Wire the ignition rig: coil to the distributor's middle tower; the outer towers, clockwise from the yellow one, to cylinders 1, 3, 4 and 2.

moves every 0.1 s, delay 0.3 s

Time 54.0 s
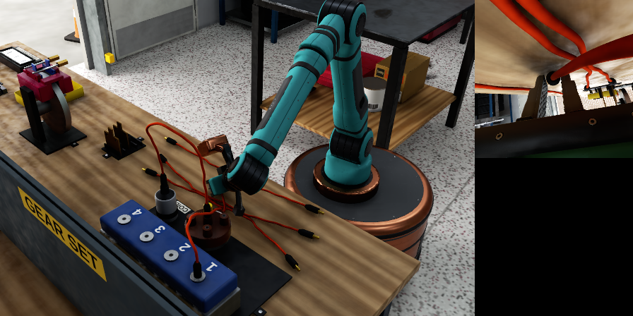C536 R482733537461567563415500448016

hold
hold
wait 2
R500493501499500500500
R501486500497500500500
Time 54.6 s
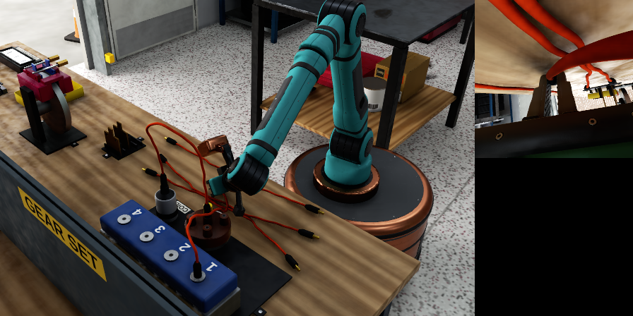C536 R482733537461567564415500448010

R502472495489502501500
R503462489480504502500
R504457481469507502500
R505458474460510502500
R505460470455514502500
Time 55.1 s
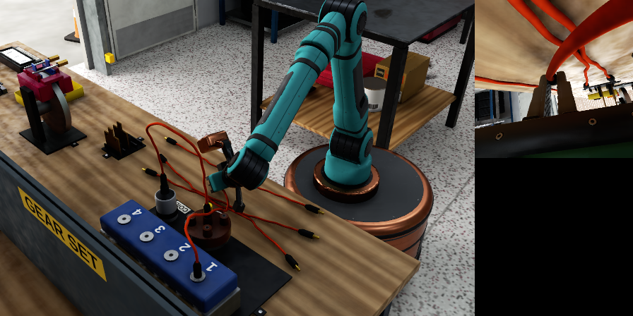C536 R483727535462572558414495449010

R506460468452516501500
R506461467452518499500
R506461466453520496500
R504467464456524491500
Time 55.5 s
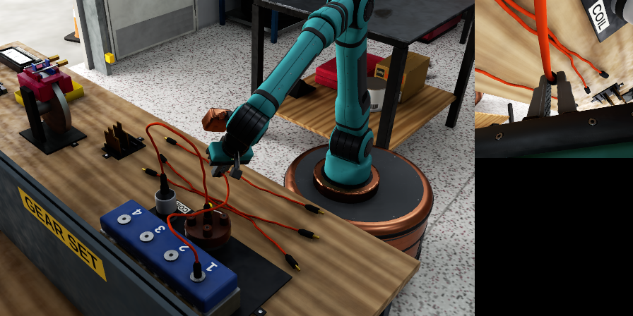C536 R484713527465590527409475467010

R501474462460525486500
R496487460467523484500
R493496461475518486500
R492503470485511491500
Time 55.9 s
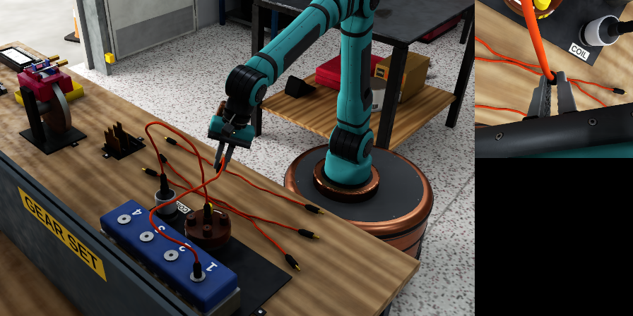C536 R487700514471593479404472509010

R494504481493505496500
R498502492
hold
hold
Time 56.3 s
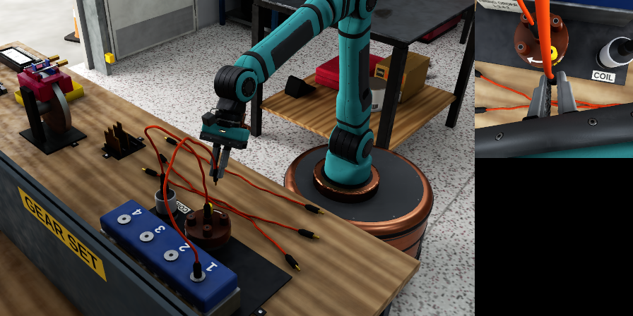C536 R485697499479587455408498538010

hold
hold
hold
R500500501
